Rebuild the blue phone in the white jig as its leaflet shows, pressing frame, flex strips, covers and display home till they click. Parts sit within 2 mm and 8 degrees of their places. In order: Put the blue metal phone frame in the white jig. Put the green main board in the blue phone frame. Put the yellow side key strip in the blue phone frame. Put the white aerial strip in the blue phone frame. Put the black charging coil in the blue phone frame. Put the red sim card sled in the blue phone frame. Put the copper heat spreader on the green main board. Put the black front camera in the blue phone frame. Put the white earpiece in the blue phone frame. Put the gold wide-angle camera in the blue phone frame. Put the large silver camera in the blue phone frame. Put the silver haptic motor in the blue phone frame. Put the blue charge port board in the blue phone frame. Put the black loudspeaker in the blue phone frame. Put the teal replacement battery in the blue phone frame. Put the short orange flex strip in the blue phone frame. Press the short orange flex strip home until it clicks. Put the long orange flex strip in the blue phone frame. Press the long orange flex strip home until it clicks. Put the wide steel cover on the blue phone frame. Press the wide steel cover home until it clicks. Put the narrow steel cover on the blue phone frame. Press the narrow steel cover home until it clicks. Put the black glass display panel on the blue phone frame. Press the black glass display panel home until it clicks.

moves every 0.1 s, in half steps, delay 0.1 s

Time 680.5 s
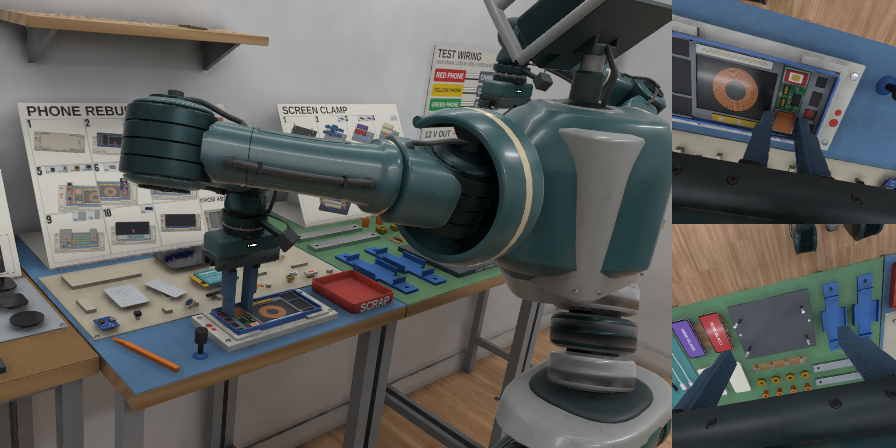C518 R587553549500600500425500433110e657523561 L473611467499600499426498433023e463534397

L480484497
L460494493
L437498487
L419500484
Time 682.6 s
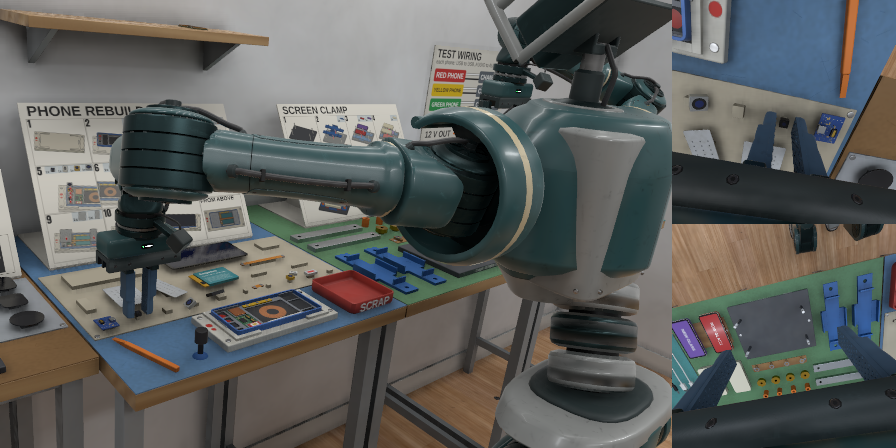C518 R587553549500600500425500433110e657523561 L437614460499600499425499434018e463536394

hold
hold
hold
L500494500
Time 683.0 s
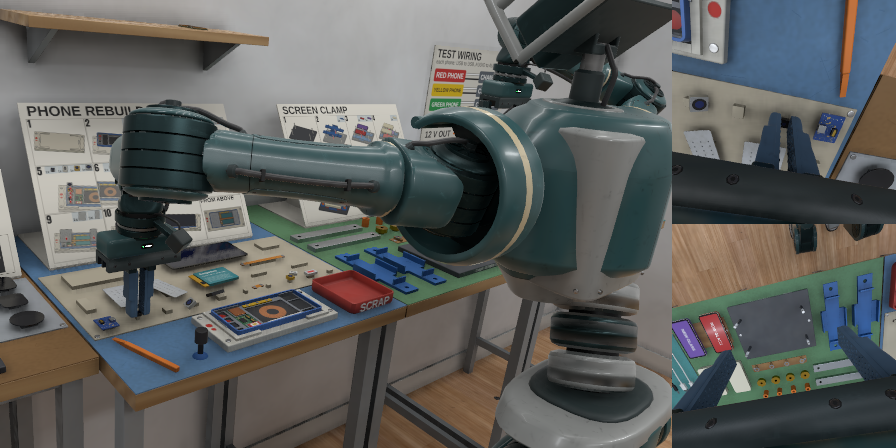C518 R587553549500600500425500433110e657523561 L437614460499600499425499434009e463536394

L500486500500500500497
L508478499
L524476496
L549480492500498500500
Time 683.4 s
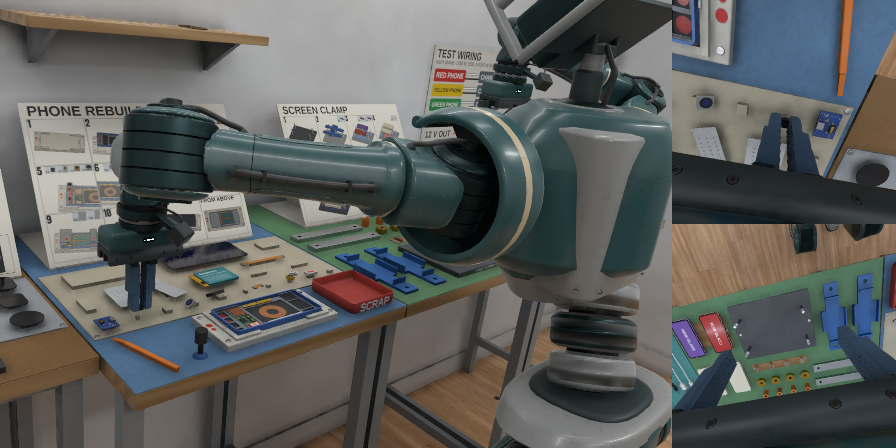C518 R587553550500600500425500433110e657523561 L439610459499600499425499434008e464536392

L575490489
L591498487500498500500
L597500483500498500500
L599500483500498498500
